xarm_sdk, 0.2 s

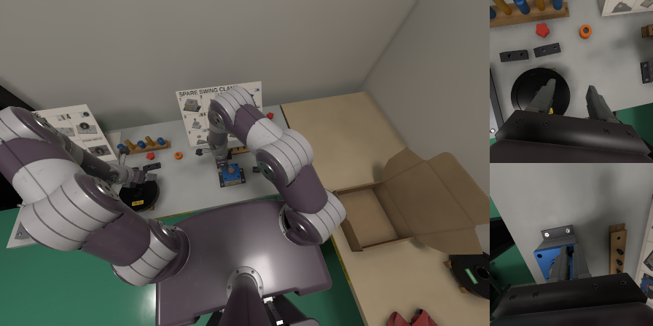R 414 11 94, 1 1 -100, 100 -1 1, 12. L 397 339 165, 36 -14 -92, -35 -94 0, 60. Base. Camera 5 -10 892, 45 -10 -89, -20 -98 0
right.set_servo_cartesian([414.1, 10.8, 93.6, 179.5, -0.3, 89.5])
right.set_gripper_position(110)
left.set_servo_cartesian([396.6, 338.6, 164.9, 179.7, -22.4, -20.5])
left.set_gripper_position(543)
base.move(0.0, 0.0, 0.0)

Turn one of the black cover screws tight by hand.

right.set_servo_cartesian([414.5, 9.9, 93.9, 179.5, -0.5, 60.8])
right.set_gripper_position(2)
left.set_servo_cartesian([396.7, 338.4, 164.9, 179.7, -22.4, -20.5])
base.move(0.0, -0.2, 0.0)
